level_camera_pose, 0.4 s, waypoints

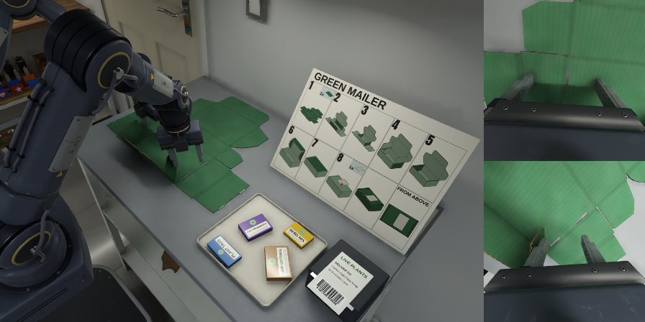R -147 658 714, 9 99 9, 98 -11 14, 59. L -274 696 903, 6 100 6, 72 0 -69, 110. Base. Camera 711, 0 68 73, 100 -1 0
R463665429509599509598489514059 L432674476506600506572500431110 B500500500

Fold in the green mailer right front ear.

R457667427507600507599494490060 L432677476506600507572501431110
